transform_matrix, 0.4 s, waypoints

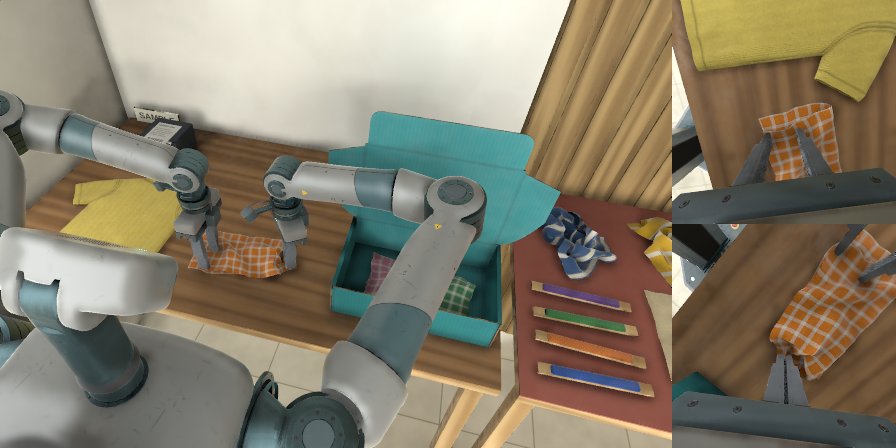R 537 -40 14, 0 0 -100, 82 58 0, 2. L 503 153 14, 0 0 -100, 100 -1 0, 45. Base. Camera -126 -287 840, 70 15 -70, 24 -97 3
right matrix: -0.577 0.816 0.001 0.537 0.816 0.577 -0.002 -0.040 -0.002 -0.001 -1.000 0.014; gripper: 0.002
left matrix: 0.005 1.000 0.000 0.503 1.000 -0.005 -0.002 0.153 -0.002 0.000 -1.000 0.014; gripper: 0.045
base: 0.000 0.000 0.000

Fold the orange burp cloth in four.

right matrix: -0.574 0.819 0.002 0.537 0.819 0.574 -0.006 -0.040 -0.006 -0.002 -1.000 0.010; gripper: 0.001
left matrix: 0.004 1.000 -0.006 0.497 1.000 -0.004 0.004 0.164 0.003 -0.006 -1.000 0.030; gripper: 0.030
base: 0.000 0.000 0.001
